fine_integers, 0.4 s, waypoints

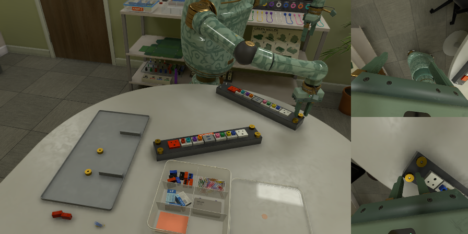R 628 -156 56, 0 0 -100, -72 -69 0, 32. L 435 293 233, 0 0 -100, 0 -100 0, 110. Base. Camera 848 -1253 763, -52 60 -61, 75 66 1
62848,-15581,5556,28888,-12284,-52,3249,43476,29314,23348,31401,16,-59,11000,0,0,0

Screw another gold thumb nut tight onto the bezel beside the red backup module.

62774,-15530,9358,28903,-12204,45,3249,43464,29310,23363,31399,15,-55,11000,11,14,0
